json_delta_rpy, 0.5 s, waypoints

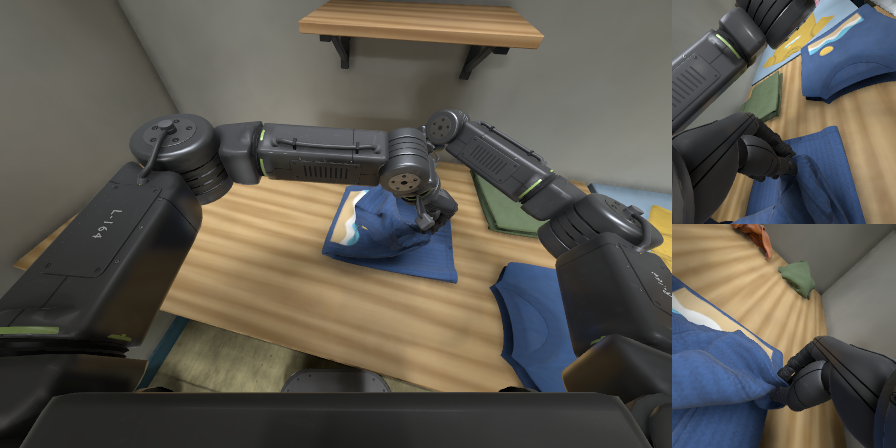R 604 -141 99, 0 0 -100, 44 90 1, 0, tips 12 30 105, 17 43 106, 1 42 107, -11 39 102, -23 40 92. L 405 -192 147, 0 0 -100, -27 96 0, 0, tips 12 -32 106, 19 -44 106, 3 -46 107, -11 -38 102, -24 -40 92. Base. Head 0 52. Camera 130 -2 520, 61 0 -79, 0 -100 0

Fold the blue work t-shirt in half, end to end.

{"right": {"position": {"x": -6.9, "y": -28.9, "z": -28.8}, "rotation": {"roll": -0.1, "pitch": 0.1, "yaw": 0.0}, "grip": 0.01, "thumb": {"thumb_x": 4.8, "thumb_y": 29.1, "thumb_z": -13.9}, "index": {"index_x": -1.2, "index_y": -16.6, "index_z": -8.1}, "middle": {"middle_x": 3.2, "middle_y": -11.5, "middle_z": -6.1}, "ring": {"ring_x": 0.2, "ring_y": -0.6, "ring_z": -0.3}, "little": {"little_x": -0.4, "little_y": -0.3, "little_z": -0.2}}, "left": {"position": {"x": -10.7, "y": -44.2, "z": -54.0}, "rotation": {"roll": -0.3, "pitch": -0.1, "yaw": 0.0}, "thumb": {"thumb_x": 4.3, "thumb_y": -34.3, "thumb_z": -16.1}, "index": {"index_x": -3.5, "index_y": 17.3, "index_z": -7.8}, "middle": {"middle_x": 1.2, "middle_y": 11.4, "middle_z": -5.5}, "ring": {"ring_x": 0.1, "ring_y": -0.7, "ring_z": 0.4}}}
